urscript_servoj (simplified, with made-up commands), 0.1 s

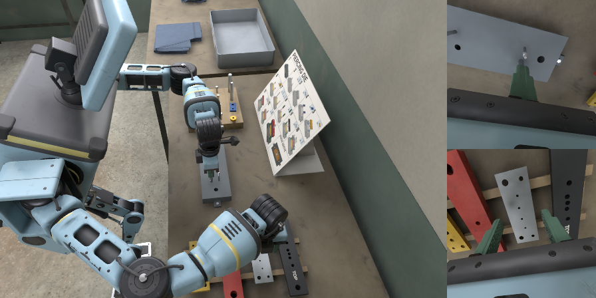R joints 117 48 -89 81 89 -89 -57, 588 -336 892, 0 1 -100, 100 0 0, 66. L joints 113 5 -84 88 84 -96 83, 468 -50 898, 0 0 -100, 0 -100 0, 0. Torso joints 382. Base. Camera 446 -709 1757, 7 66 -75, 99 -11 -1
right: servoj([2.0357, 0.8374, -1.5522, 1.4104, 1.5551, -1.5537, -1.0014])
right: rq_move(102)
left: servoj([1.9646, 0.0822, -1.4626, 1.5414, 1.4611, -1.6693, 1.4531])
left: rq_move(255)
set_torso([0.382])
set_base([0.000, 0.000, 0.0000])

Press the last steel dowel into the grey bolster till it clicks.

right: servoj([2.0353, 0.8364, -1.5529, 1.4118, 1.5543, -1.5540, -0.9989])
left: servoj([1.9724, 0.1302, -1.4486, 1.5894, 1.4741, -1.6833, 1.4266])
left: rq_move(199)
